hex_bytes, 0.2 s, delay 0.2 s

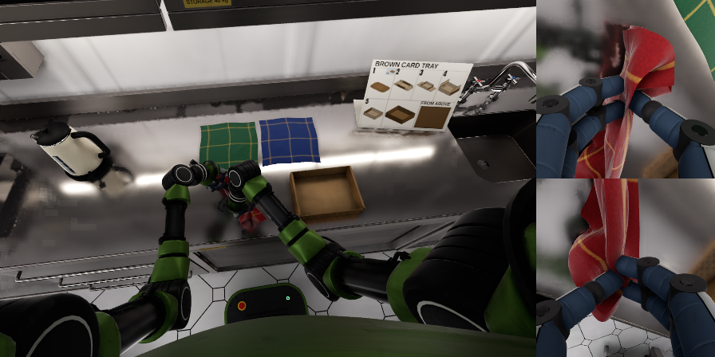R -75 844 343, 17 97 19, 65 -26 71, 0, tips 0 -11 143, 12 0 146, -12 1 146. L -188 844 447, 17 97 20, 65 -26 71, 0, tips 0 8 146, 12 -9 147, -12 -6 147. Base. Camera 928, 0 88 48, 100 0 0

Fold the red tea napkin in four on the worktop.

81A92476D7DE7EE81DFFF80080080080080080080080080081C93D7707DC809816FFF800800800800800800800800800800800800
